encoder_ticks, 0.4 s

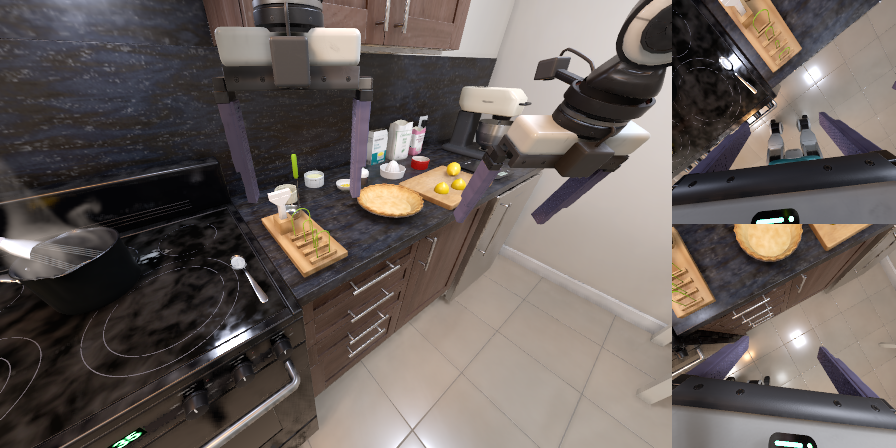R joints 139 63 -113 108 103 -93 50, 459 -331 220, 30 -4 -95, -14 -99 0, 128. L joints 139 3 -112 65 -39 98 -125, 441 6 295, 0 0 -100, 0 -100 0, 128. Torso joints 360. Base. Head -6 35. Camera 158 -9 432, 82 -8 -57, -10 -99 0
3628,2760,768,3273,3220,993,2614,128,3626,2085,772,2783,1602,3158,625,128,360,0,0,2048,1982,2446

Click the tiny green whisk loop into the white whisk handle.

3628,2762,768,3275,3219,994,2615,128,3627,2084,772,2782,1602,3159,625,128,360,0,0,2205,1982,2445
